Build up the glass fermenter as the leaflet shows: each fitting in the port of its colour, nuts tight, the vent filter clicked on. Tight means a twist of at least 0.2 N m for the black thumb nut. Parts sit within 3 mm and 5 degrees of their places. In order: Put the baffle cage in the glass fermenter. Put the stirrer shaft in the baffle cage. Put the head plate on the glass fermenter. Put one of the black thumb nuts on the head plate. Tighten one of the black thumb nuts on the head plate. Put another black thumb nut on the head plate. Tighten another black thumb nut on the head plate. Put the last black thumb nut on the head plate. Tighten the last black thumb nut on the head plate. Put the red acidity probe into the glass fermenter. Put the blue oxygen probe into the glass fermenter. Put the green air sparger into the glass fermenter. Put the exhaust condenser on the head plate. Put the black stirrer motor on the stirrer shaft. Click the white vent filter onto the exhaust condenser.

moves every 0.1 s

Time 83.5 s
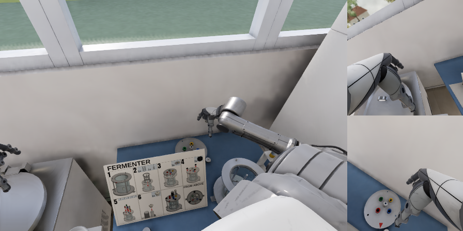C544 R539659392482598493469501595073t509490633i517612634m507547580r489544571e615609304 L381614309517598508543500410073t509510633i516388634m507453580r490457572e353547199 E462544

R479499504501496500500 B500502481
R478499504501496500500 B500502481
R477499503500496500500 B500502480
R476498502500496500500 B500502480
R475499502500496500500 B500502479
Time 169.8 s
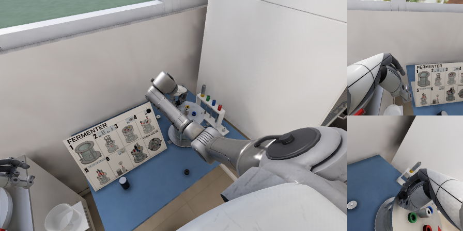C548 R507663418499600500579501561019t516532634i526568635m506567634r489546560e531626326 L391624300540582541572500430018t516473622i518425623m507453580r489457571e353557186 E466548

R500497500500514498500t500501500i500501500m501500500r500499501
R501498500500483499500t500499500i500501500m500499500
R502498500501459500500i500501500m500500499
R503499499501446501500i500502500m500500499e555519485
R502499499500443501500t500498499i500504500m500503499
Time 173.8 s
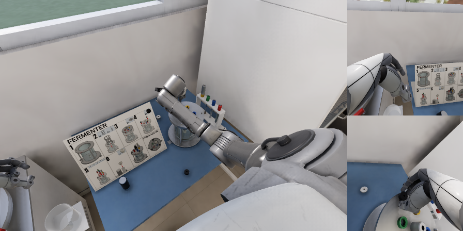C548 R507663418501600499517500599028t515528634i526573636m506572635r489546561e553629323 L391624300540582541571500430018t516473622i518425623m507453580r489457571e353557186 E466548

R502499500500442502500i500503500r500498508
R502498500500443502500t501504500i500496500m501498500r500498509
R502498500499443502500t501506500i500493500m501495500r500499506
R502497500499443502500
R502498500499443502500t501505500i500496499m500495500
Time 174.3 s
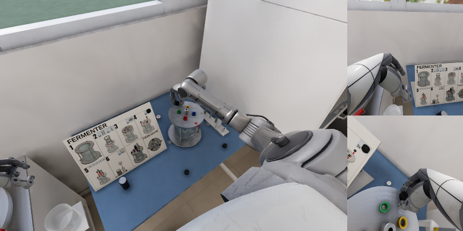C548 R507663418502600500425502566024t515531634i526571636m507571635r489543571e576616332 L391624300540582541571500430018t516473622i518425623m507453580r489457571e352557185 E466548

R502498501499447502500t500503499i499496499m500499499r500500499
R501497500499464503500t501512496i499492497m499495497r500500497
R500496499499486502500t502520493i498488496m499491496
R501497499499517501500t502524491i498486495m499490496r500500497
R501497498500542500500t502527490i497484495m500489496r500500497e508525477
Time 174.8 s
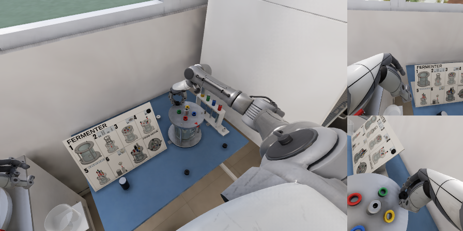C549 R507663418501600500404501529018t516534633i526569635m506567634r489543569e578606339 L391624300540582541571500430018t516473622i518425623m507453580r489457571e353557185 E466548

R500497497500554501500t502527489m500491496r500500497
R500497498501557501500t502527489i497482494m500490496r500500497
R499497499501558500500t502524490i497483494m500490496r500501497
R499497500501558499500t501521492i497484495m500491497r500501497
R498497500501558499500t501519494i497486496m500493498r500501497
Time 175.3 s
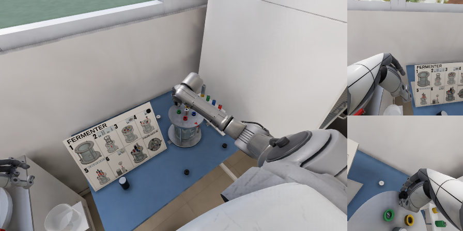C549 R507663418499600499471501596018t516534633i526569635m507567634r489544564e569624325 L391624300540582541572500430018t516473622i518425623m507453580r489457571e352557185 E466548

R499497500501558499500t501518494i498488496m500495498r500501497
R499497500501558499500t500517495i498489497m500497499
R500497500500558498500t500514496i499491497m500498499r500501499
R500497500500558498500t500513497i499493498m500499500r500502499
R500497500500554498500t500510498i499495499r500501499
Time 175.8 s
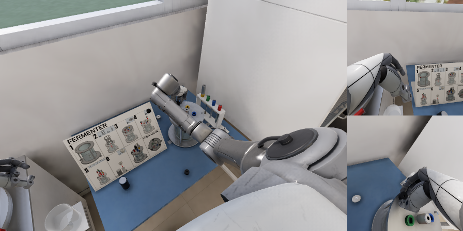C548 R507663418498600500566501575019t515532634i526567635m507567634r489546561e538627325 L391624300540582541572500430018t516473622i518425623m507453580r489457571e353557185 E466548

R500497499500536498500t500504499i499499500m500499500r500499500
R500497499500517498500t500500499i500501500m500500499
R501498499500506499500i500501500
Rt500499500i500501500m500500499
Ri500501500m500501500
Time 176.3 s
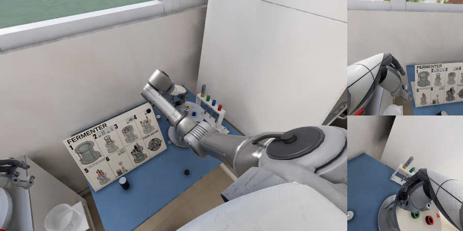C549 R507663418499600500588500548022t515531634i526569636m507569634r489545561e527623328 L391624300540582541571500430018t516473622i518425623m507453580r489457571e353557185 E466548

Rt500498500i500503500m500503500
Rt499495500i500506500m500507501r500499503
R501499500500488500500r500499506
R502499500500466500500m500504501r500498507e535514492
R503500499500450500500t500499500r500499506
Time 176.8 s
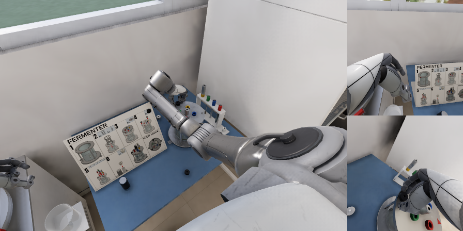C549 R507662418500600500576500565033t515526634i526576636m507575635r489544566e534625326 L392624300540582541571500430018t516473622i518425623m507453580r489457571e353557185 E466548

R504500498500444500500r500500505
R503499499500443501500e562506493
R502499499500442502500
R501499499500442502500r500500501
R501499500500443502500
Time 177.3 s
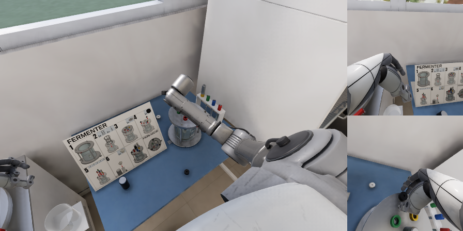C548 R507663418501600500486500599034t514526634i526576636m507576635r489543571e563627324 L391624300540582541571500430018t516473622i518425623m507453580r489457571e353557185 E466548

R502498500499443502500t500503500i499495499m500497500
R502498499499443502500t501504500i499493499m500495500
R502497500499443502500
R502498500499443502500t501504500i500496500m500495500
R501496501499454503500i500501500m500496500
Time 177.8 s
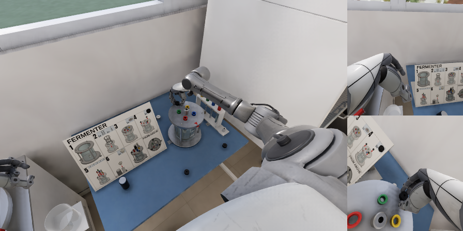C548 R507663418502600500409502541025t515530634i526571635m507571635r489543571e578608338 L391624300540582541572500430018t516473622i518425623m507453580r489457571e352557185 E466548

R500496500499473503500t500503500m501500500
R500497498499501501500i500497499m500499499
R501498497500531500500t501513496i499491498m500494497r500500498e509517483
R501499497500550500500t502523492i498486496m499488495r500500497
R500499497501556501500t503531487i497482494m499485493r500500497e494539469
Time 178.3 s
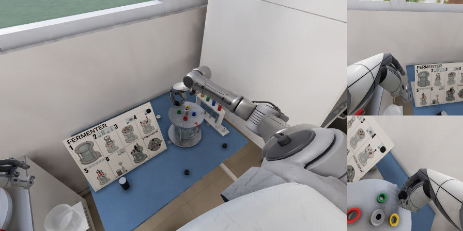C549 R507663418501600499411501546019t516534633i526570635m507568634r489543570e580610335 L391624300540582541571500430018t516473622i518425623m507453580r489457571e353557185 E466548

R499499498501557501500t503528489m499486494r500500497
R498498498501558500500t502527489r500500497
R498498499501558499500t502526490m500489496r500500497
R498498499501558499500t502523491i498484495m500491496r500500497
R498498499501558499500t501521492i498487496m500493497r500501497
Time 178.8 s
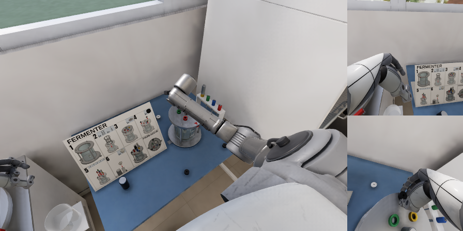C548 R507663418499600499501501600017t516534634i526569635m506565634r489543565e562627324 L391624300540582541572500430018t516473622i518425623m507453580r489457571e353557186 E466548

R498499500501558499500t501518494i498490497m500495498r500501497
R499499500501557498500t500515496i498491498m500496499r500501497
R499498500500558498500t500514496i499493498m500498499r500501498e435481517
R499498500500547498500t500507498i500496499m500499499r500500499
R499498500500527498500t500501500i500500499m500499500r500500502
